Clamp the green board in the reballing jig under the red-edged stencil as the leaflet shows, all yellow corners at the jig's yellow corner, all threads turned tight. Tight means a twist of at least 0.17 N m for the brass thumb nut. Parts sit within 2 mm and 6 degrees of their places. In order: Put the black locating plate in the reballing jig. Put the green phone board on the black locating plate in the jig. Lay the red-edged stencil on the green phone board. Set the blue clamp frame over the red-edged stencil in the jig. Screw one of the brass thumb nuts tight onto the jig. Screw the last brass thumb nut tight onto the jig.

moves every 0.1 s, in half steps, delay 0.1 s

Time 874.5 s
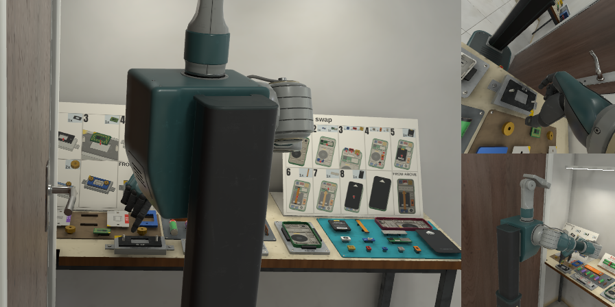C517 R456674668472596503485499401044t515506623i515586620m506543574r490540566l479539559e540608654

R476498507496580488500t501509486i501489490e532494497
R476498509494580488500t501510491i501496496e528492497
R476500509492580490500t500504496i500497499e522490500
R476500509492580492500t500503499i500499500e518486502
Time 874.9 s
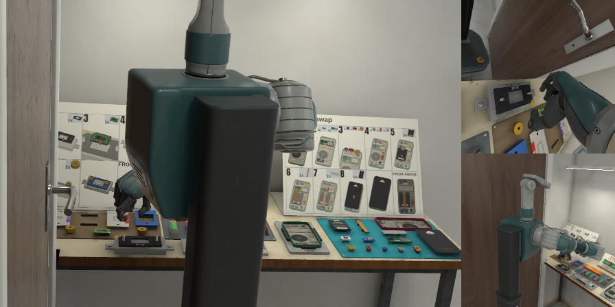C517 R452674670486598512432499427026t516518607i516575608m506543574r490540566l479539559e546606654

R476500511490580492500i500498499e510484504
R478502510488580494500t500505499i501494498m500500498r500500498l500501498e502482506
R478502510488580496500t500500499i500499500m500500501r500499500l500501500e498482506
R478502508488578498500t501500500i500501501m500500501r500500501l500500501e500506498
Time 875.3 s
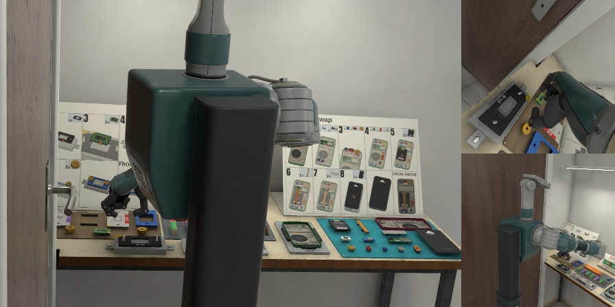C517 R448675673498600508403500477021t516521606i517571606m506543573r490540565l479539558e546602655

R478502508488578500500r500500501e502540486
R480504510486580502500e498550482
R482504512488582504500i500501500
R480506510488582504500
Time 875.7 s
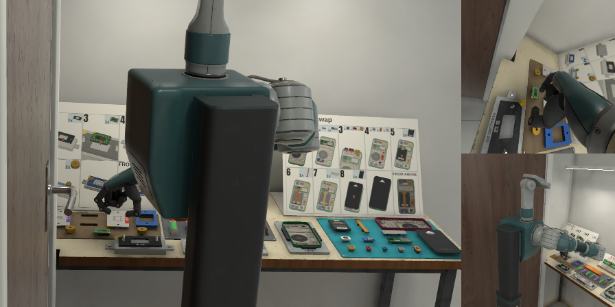C517 R443675676499600498406499535023t517520606i517573608m506543574r490540566l479539560e546610652

R480506508490582506500
R482506510492582508500
R482506508492582510500
R484508508494580510500e458544479
